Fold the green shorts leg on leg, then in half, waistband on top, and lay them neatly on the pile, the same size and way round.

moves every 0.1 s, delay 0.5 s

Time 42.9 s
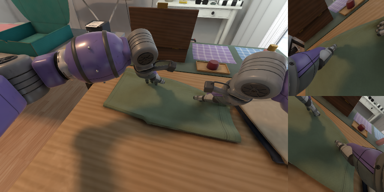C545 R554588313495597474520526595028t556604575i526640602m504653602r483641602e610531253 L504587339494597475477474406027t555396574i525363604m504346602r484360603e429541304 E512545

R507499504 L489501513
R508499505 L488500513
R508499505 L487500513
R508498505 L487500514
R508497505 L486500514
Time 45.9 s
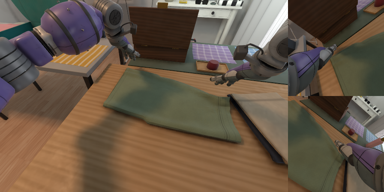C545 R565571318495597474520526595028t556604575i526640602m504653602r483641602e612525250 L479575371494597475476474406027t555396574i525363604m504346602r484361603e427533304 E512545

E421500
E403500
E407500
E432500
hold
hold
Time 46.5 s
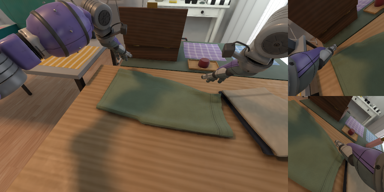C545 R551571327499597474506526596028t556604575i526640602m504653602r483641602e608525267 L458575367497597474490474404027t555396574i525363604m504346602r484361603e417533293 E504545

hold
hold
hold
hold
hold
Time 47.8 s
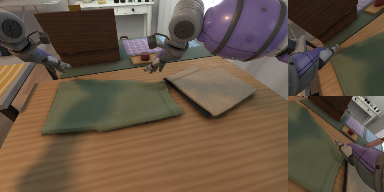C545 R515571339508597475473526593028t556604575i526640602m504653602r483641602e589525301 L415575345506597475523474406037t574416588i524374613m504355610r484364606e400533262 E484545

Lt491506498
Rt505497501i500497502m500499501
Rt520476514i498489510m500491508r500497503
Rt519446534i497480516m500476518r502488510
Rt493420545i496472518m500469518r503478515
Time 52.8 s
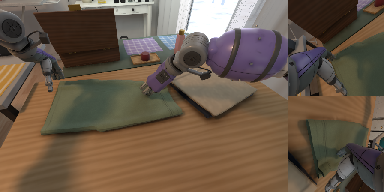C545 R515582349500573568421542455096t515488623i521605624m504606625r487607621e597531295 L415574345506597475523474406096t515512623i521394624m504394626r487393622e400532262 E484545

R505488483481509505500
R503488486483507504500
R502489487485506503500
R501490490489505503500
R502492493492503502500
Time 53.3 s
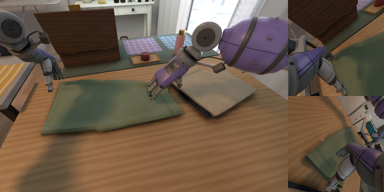C545 R521579337505596526406514467096t515488623i521605624m504606625r487607621e600530293 L415574345506597475523474406096t515512623i521394624m504394626r487393622e400532261 E484545

R501495496495502501500
R500498498497501501500
hold
hold
hold
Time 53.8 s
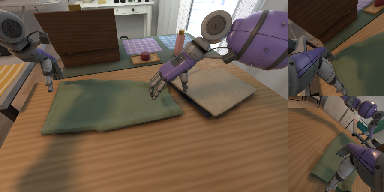C545 R522574330501600502403501475096t515488623i521605624m504606625r487607621e601530292 L415574345506597475523474406096t515512623i521394624m504394626r487393622e400532262 E484545

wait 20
Rt500502501i500498501m500499501r500498500 L501500500r500501500
Rt500511501i500490501m500493500r500493500 L506499500500503500500t500494501i500506501m500506500r500506500
R500501500t500516501i500485501m500488500r500488500 L512498501501506499500t500489501i500511501m500512500r500512500
Rt500513501i500487500m500489500r500487500 L516497501502508499500t500487501i500512501m500511500r500512500
R500501499i500490500m500488500r500487500 L518497501502509499500t500487500i500511500m500511500r500512500
R500501499i500495500m500489500r500489500 L521497501501510499500t499489500i500511500m500512500r500511500
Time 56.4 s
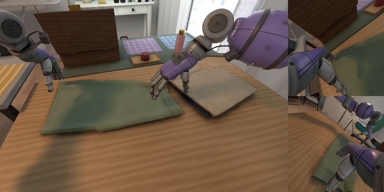C545 R522573329500600500403500476096t515488623i521605624m504606625r487607621e601530292 L415574345506597475523474406096t515512623i521394624m504394626r487393622e400532262 E484545

R500502499t500501498i500495500m500495500r500494500 L522497501501511499500t500490500i500505500m500503499r500506500
R499502500t500505499m500496500r500497500 L524496501502512499500t500497500i501500500m500501500r500501500
R499502500t500507500i500494500m500497500 L525496501502513498500t500499500i500502500m500503500r500502500
R500502499t500499500i500499500m500498500 L527496501502513498500t500487499i500508500m500506500
R500502499t499500500 L529496501502514498500t499500500i500501500m500502500
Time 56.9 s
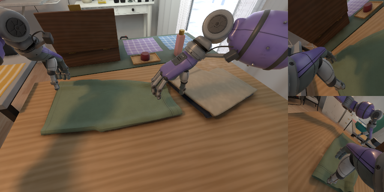C545 R522574329500600500403500476069t515504625i521587626m504589625r487588621e601530292 L423573345504597476510476403069t515495624i521412626m504410626r487411622e401533262 E484545

R500502499t500501500 L530495501502514499500t500502500i500500499m500501500
R499503499 L531495502502515499500i500498500e509499507
R500503499 L533495502503515498500e509497508
R500503499 L533495502503516498500t500501500
L536495502503517498500
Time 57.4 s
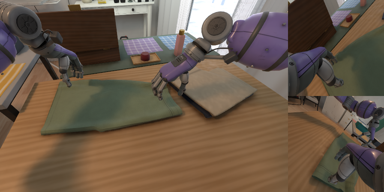C545 R522575329500600500403500476062t515507625i521583625m504584625r487585621e601530292 L436571346501598479486480403052t515484624i521418626m504416625r487415622e404534265 E484545

R500502500 L537494503502517498500
R500503500 L538494503502517498500
R499503499 L538494503503516498500
R499503499 L539495503503517498500
R499502499 L540496503503517498500
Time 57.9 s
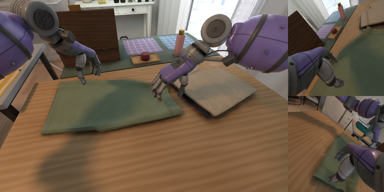C545 R521576328500600500403500476060t515509625i521584625m504585625r487585621e601531292 L453568347498599484460485410060t515491624i521416626m504416625r487415622e409533269 E484545

R500503500 L540496503503517498500
R500502499 L540497503503517498500e525495512
R500502499 L539498504503517498500e527496511
R500502499 L537500504503516499500
R500503499 L535503503503516498500
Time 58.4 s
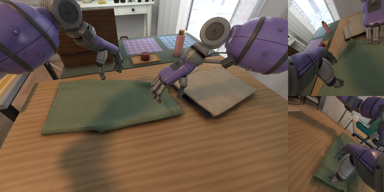C545 R521577328500600500403500476060t515510625i521584625m504585625r487585621e601531291 L473566349497599489434490426060t515491624i521416626m504416625r487415622e420534276 E484545

R500503499 L532505503502515498500
R499502499 L529507503502514498500
R499502499 L528509503503514499500e527497506
R499502499 L524511503503514499500e526495505
R500502500 L521512503502513499500e526494503
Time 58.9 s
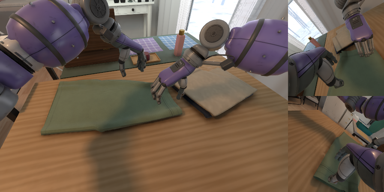C545 R521579327500600500403500476060t515510625i521584625m504585625r487585621e601532291 L492565351498600495415496448060t515491624i521416626m504416625r487415622e434533282 E484545

R500502500 L518515503501509499500e524497502
R500502500 L516516503501505499500e520499501
R500502499 L513516503501503500500e516499499
L511515502e514500499
R500502499 L510515503e514502499
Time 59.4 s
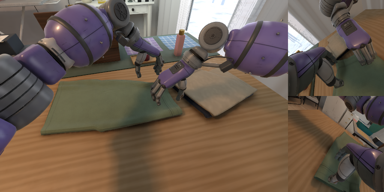C545 R521580327500600500403500476060t515510625i521584625m504585625r487585621e601532291 L506570353500600499404499471060t515491624i521416626m504416625r487415622e449531285 E484545

L509514502e512502498
L505509501e507502499
hold
hold
hold
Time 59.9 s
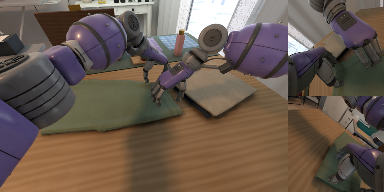C545 R521580327500600500403500476060t515510625i521584625m504585625r487585621e601532291 L512578354500600500403500476060t515491624i521416626m504416625r487415622e458531285 E484545

R499503500 L500503500
R499507500 L500507500
R499511500 L499511500
R500511500 L499512500
R499511500 L499511500
R499509500 L499509500
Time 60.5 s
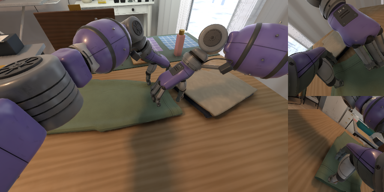C545 R521581327500600500403500476060t515510625i521584625m504585625r487585621e601532291 L514580354500600500403500476060t515491624i521416626m504416625r487415622e460532285 E484545

R499505500
hold
L500500500
hold
hold
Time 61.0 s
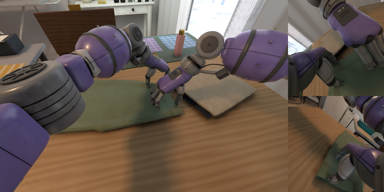C545 R520586327500600500403500476060t515510625i521584625m504585625r487585621e601534291 L513586354500600500403500476060t515491624i521416626m504416625r487415622e460535285 E484545

R500501500 L500502500
R500503500 L500503500
R500504500 L500504500
R500504500 L500504500
R500504500 L500504500
R500505500 L500504500
R500504500 L501504500
R500504500 L500504500
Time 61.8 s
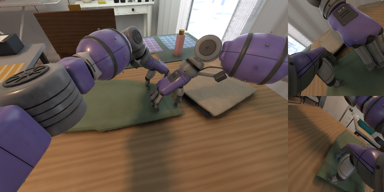C545 R520587327500600500403500476059t515510625i521584625m504585625r487585621e601535291 L513587354500600500403500476060t515491624i521416626m504416625r487415622e460535285 E484545

R500504500i500501500 L500504500i500499500
Lm501499500
R501504500t500500499
Lm501499501
Rm499500500
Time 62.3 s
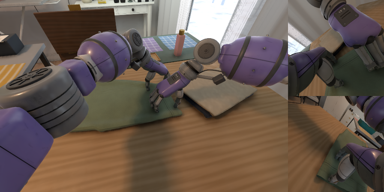C545 R520589327500600500403500476059t515510625i521584625m504584625r487585621e601536291 L513589355500600500403500476059t515491624i521416626m504416625r487415622e461536285 E484545

Ri501502500 L500504499i500499499
hold
Lm500498501
Rt500500501
Rm500500501 Lt500499500
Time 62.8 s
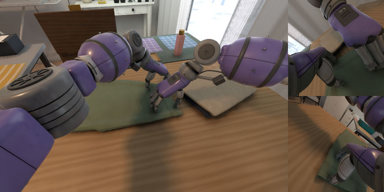C545 R520589327499600500403499476060t515509624i521584625m504584625r487585621e601536291 L513589355500600500403501476060t515491624i521416626m504416625r487415622e461536285 E484545

Li500499501m501498501
hold
R500504500t500502500i500498500m500498500r500497500 Lt500497500i500504501m501502501r500503500
R499504500t500504500i500495500m500495500r500495500 L499504499t500495500i500505500m500505500r500505500
R498504500i500495500r500495500 L497504499t500495500r500505500
R497504500t500504500i500495500m500495500r500495500 L495504499t500495500i500505500m500505500r500505500
R497504500t500504500i500495500m500495500r500495500 L495504499t500496500i500505500m500505500r500505500
R498504499t500504500i500495500m500495500r500495500 L495504499t500496500i500505500r500505500
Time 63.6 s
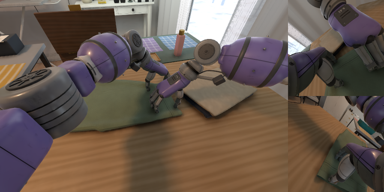C545 R520589327499600500403499476059t515509625i521584625m504584625r487585621e601536291 L513589355501600501403501476059t515490624i521416626m504416625r487415622e460537285 E484545

R498504499t500505500i500495500m500495500r500495500 L495505499t500496500i500505500m500505500r500505500
R497504499i500495500m500495500r500495500 L495505500t500496500i500505500m500505500r500505500
R497504499t500505500i500495500m500495500r500495500 L495505500t500496500i500505500r500505500
R497504500t500505500i500495500m500496500r500495500 L494505499t500496500i500505500m500504500r500505500
R497504500t500505500i500495500m500496500r500496500 L494505499t500496500i500505500m500504501r500505500
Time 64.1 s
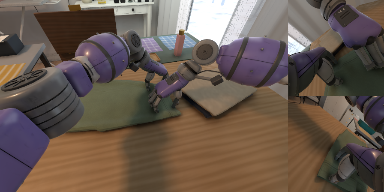C545 R519589326499600500403499476051t515512624i521578625m504578625r487577621e600536292 L512589354501600500403501476048t515484624i521422625m504422625r487424622e458537285 E484545

R497504499t500506500i500495500m500496500r500495500 L494505499t500496500i500506500m500504501r500505500
R497504499i500495500m500496501r500495500 L494505499t500496500i500506500m500504500r500505500
R497504499t501506500i500495500m500496501 L494505500t500496500i500506500m500505500r500505500
R497504499t501507499i500495500m500496500r500495500 L494505500t501496500i500507500m500505500r500505500
R497504499t501507500i500495500m500495500r500495500 L494505499t500496500i500507499m500505500r500505500
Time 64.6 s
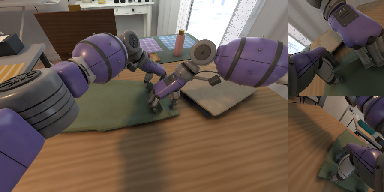C545 R517589326499600500403499476041t514515625i521571625m504571625r487570621e599536293 L511589354501600500403501476037t515479624i521426626m504427625r487431622e455537285 E484545

R497504500t501507500i500495500m500495500r500495500 L494505499t500495500i500508499m500505500r500505500
R497504499i500495500r500495500 L494505499t500495500i500508499m500505500r500505500
R497504499t500507499i500495500m500496500r500495500 L494505499t500495500m500505500r500505500
R497504499t500508499i500495500m500496500r500495500 L494506500t500494500i500507500m500505500r500505500
R497504499i500495500m500496500r500495500 L494506500t500494500i500502500m500505500r500505500
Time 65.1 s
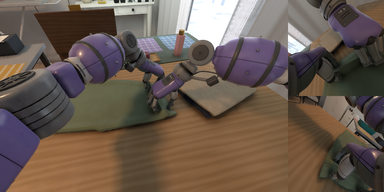C545 R515589326499600500403499476029t515521624i521565625m504565625r487563621e598537293 L509589353501600500403501476027t515474625i521432626m504432625r487439622e453538285 E484545

Rt501507500i500495500m500496501r500495500 Lt500493499i500502499m501506500r500506500
R500504500t501506500i500495500m500496500r500494500 L496505500t500492499m501506499r500506500
Rt501507500i500494500m500496500r500494500 Lt500492499m500501499r500506500
Rt501503500i500494500m500495500r500494499 Lt501484495i499511497m500505498r500496499
Rt501503499i500498499m500495500 Lt503471488i499519494m500509496
